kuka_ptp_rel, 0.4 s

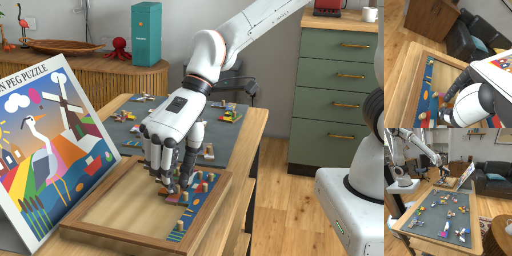R joints 6 3 125 39 46 -103, 536 74 818, 0 1 -100, 66 75 0, 4, tips 21 48 177, 22 85 178, 9 62 103, -14 58 92, -30 56 82. Torso joints 364. Base. Camera 555 983 1301, -5 -93 -37, -100 4 3

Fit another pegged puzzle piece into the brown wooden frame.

PTP_REL {A1 1.31, A2 -2.04, A3 -1.15, A4 -3.33, A5 1.53, A6 4.26}
GRIP(4.2)
SET_middle({middle_x -0.1, middle_y -0.1, middle_z 1.3})
SET_little({little_x 0.3, little_y -1.1, little_z 2.2})
